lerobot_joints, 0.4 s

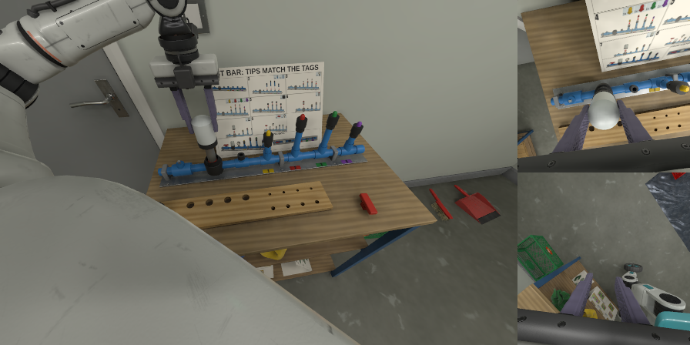R joints 104 85 -78 122 -75 110 -46, 320 -384 193, 1 0 -100, -100 7 -1, 45. L joints 115 75 -96 107 102 -105 73, 394 394 191, 0 0 -100, 64 -76 0, 54. Torso joints 361. Base. Head 33 49. Camera 135 43 467, 55 36 -75, 55 -84 0
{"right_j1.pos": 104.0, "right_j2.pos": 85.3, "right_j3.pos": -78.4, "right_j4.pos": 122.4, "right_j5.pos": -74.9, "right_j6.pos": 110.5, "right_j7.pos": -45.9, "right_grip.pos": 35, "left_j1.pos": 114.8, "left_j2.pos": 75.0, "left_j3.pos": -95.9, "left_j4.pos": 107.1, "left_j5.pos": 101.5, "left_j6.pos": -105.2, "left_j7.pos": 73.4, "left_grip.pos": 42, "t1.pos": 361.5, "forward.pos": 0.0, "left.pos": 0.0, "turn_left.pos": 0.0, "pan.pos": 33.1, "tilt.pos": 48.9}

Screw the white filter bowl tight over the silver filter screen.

{"right_j1.pos": 104.0, "right_j2.pos": 85.4, "right_j3.pos": -78.4, "right_j4.pos": 122.4, "right_j5.pos": -74.9, "right_j6.pos": 110.5, "right_j7.pos": -45.9, "right_grip.pos": 35, "left_j1.pos": 110.1, "left_j2.pos": 76.8, "left_j3.pos": -97.5, "left_j4.pos": 109.7, "left_j5.pos": 98.3, "left_j6.pos": -99.7, "left_j7.pos": 73.4, "left_grip.pos": 34, "t1.pos": 361.5, "forward.pos": 0.0, "left.pos": 0.0, "turn_left.pos": 0.0, "pan.pos": 33.0, "tilt.pos": 48.9}
